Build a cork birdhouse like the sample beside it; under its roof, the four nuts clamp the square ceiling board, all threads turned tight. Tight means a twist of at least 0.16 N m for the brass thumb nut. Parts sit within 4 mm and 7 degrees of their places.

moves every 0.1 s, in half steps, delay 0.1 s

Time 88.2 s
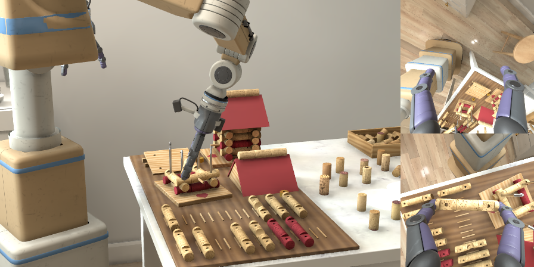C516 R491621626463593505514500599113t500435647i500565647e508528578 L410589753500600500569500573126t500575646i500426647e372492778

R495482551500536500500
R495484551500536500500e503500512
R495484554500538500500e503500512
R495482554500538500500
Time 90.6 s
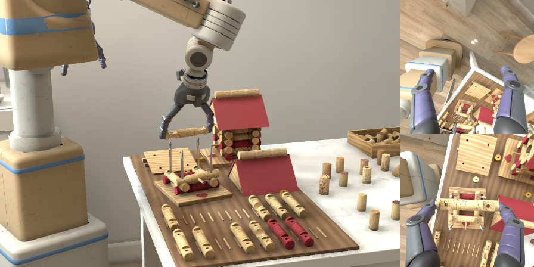C516 R490615668484593534591500541113t500435647i500565647e507536593 L410589753500600500569500573126t500575646i500426647e372492778

R490514520500502500500e496506525
R493514512
R496512505
R498510499
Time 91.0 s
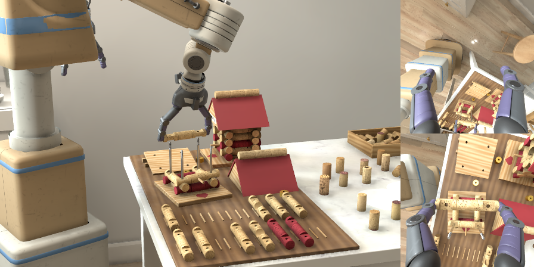C516 R488618672484593534591500541113t500435647i500565647e506538597 L410589753500600500569500573126t500575646i500426647e372492778

R500508497
R498508499
R498504499
hold
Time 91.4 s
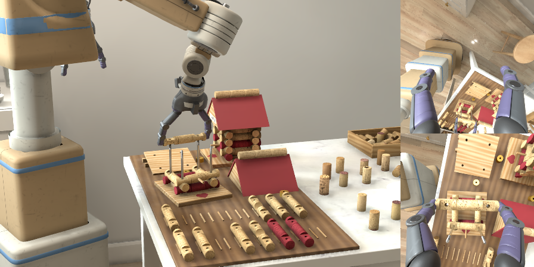C516 R488621672485593534591500541113t500435647i500565647e506539597 L410589753500600500569500573126t500575646i500426647e372492778

hold
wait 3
R498498496
hold
hold
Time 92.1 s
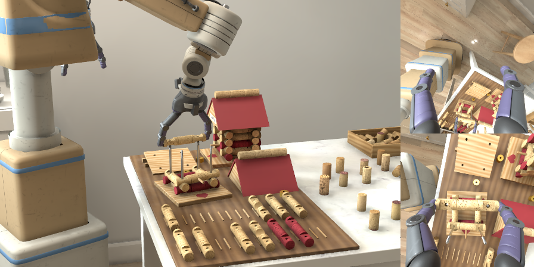C516 R488621672485593534591500541113t500435647i500565647e506539596 L410589753500600500569500573126t500575646i500426647e372492778

hold
R498514499
R498532499
R500542497
R500548497
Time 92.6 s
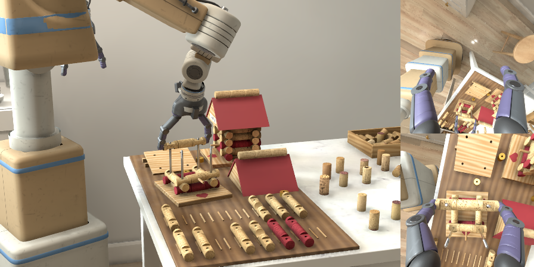C516 R488625672485593534591500541113t500435646i500565647e504541597 L410589753500600500569500573126t500575646i500426647e372492778

R498552499
R498548499
R500540497
R497532498
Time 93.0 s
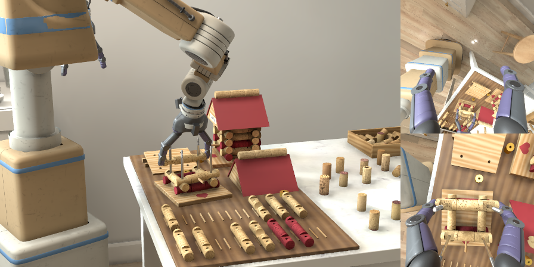C516 R488636672484593534591501541113t500435646i500565647e501547599 L410589753500600500569500573126t500575646i500426647e372492778

R498524499
R500516497
hold
R498508496
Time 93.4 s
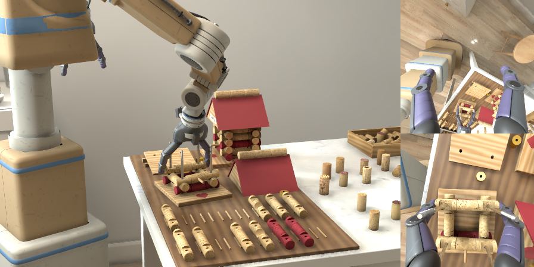C516 R488640672484593534591501541113t500435646i500565647e500548600 L410589753500600500569500573126t500575646i500426647e372492778

hold
hold
R498500496
R498494496i500444495
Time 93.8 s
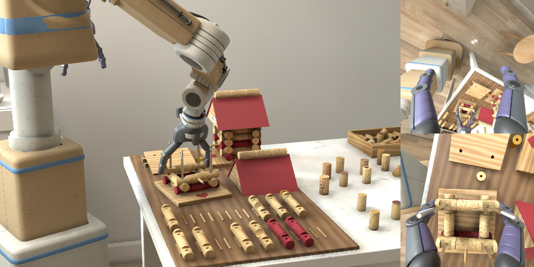C516 R488640672484593534591501541113t500435646i500565647e500548600 L410589753500600500569500573126t500575646i500426647e372492778

R498496499
R497496500
R500496500
hold
